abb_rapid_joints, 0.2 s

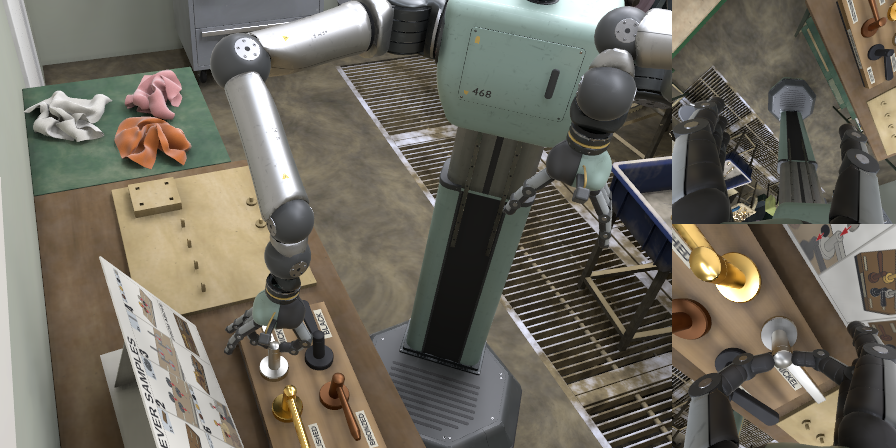R joints 95 41 -123 92 -59 -4 -138, 561 -302 98, 9 -7 -99, 14 -99 8, 16, tips 0 -19 127, 23 77 145, 0 15 130, -23 89 140. L joints 129 33 -96 125 -83 35 -88, 394 117 428, 0 0 -100, 0 -100 0, 126, tips 0 76 145, 23 -74 147, 0 -74 147, -23 -74 147. Torso joints 878. Base. Camera 1307 -10 1160, -71 -18 -68, -31 95 6
T_ROB_R: MoveAbsJ [94.6,41.2,-123.2,91.5,-59.4,-4.0,-138.0], vmax, fine, tool0;
T_ROB_R: g_MoveTo 15.7;
T_ROB_R: Set_thumb [0.0,-18.6,127.3];
T_ROB_R: Set_index [23.0,77.4,144.9];
T_ROB_R: Set_middle [0.0,14.8,130.0];
T_ROB_R: Set_ring [-23.0,88.7,140.2];
T_ROB_L: MoveAbsJ [128.8,33.1,-96.2,125.1,-83.4,35.2,-87.6], vmax, fine, tool0;
T_ROB_L: g_MoveTo 126.1;
T_ROB_L: Set_thumb [0.0,75.7,144.9];
T_ROB_L: Set_index [23.0,-74.1,146.5];
T_ROB_L: Set_middle [0.0,-74.1,146.5];
T_ROB_L: Set_ring [-23.0,-74.1,146.5];
Set_torso [878.1];
Set_base [0.0,0.0,0.0];

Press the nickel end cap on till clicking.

T_ROB_R: MoveAbsJ [93.9,40.8,-123.4,90.7,-58.9,-3.9,-138.3], vmax, fine, tool0;
T_ROB_R: g_MoveTo 1.1;
T_ROB_R: Set_thumb [0.0,-8.3,122.9];
T_ROB_R: Set_index [23.0,77.5,144.8];
T_ROB_R: Set_middle [0.0,-4.7,118.3];
T_ROB_R: Set_ring [-23.0,89.1,140.2];
T_ROB_L: MoveAbsJ [128.8,33.0,-96.3,124.9,-83.5,35.2,-87.8], vmax, fine, tool0;
Set_base [-0.1,0.0,0.0];
